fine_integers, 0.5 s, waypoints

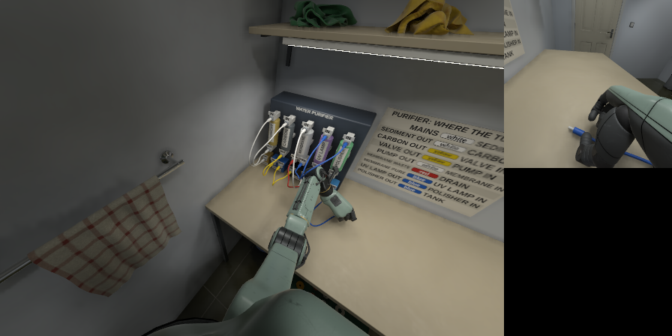R 3 -701 34, -22 -42 -88, -88 47 0, 15, tips 22 32 129, 23 81 131, 8 53 89, -14 48 79. Base. Head -54 43. Camera 79 -67 756, 43 -59 -68, -81 -59 0
318,-70111,3401,13935,-23173,3513,1525,2213,3221,12853,2287,8056,13077,764,5257,8927,-1355,4828,7920,0,0,0,-9436,7491

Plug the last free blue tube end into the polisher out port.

-470,-71535,2580,15378,-22401,3835,1570,2219,3182,12857,2242,8073,13066,748,5289,8858,-1357,4827,7929,10,0,2,-9443,7491
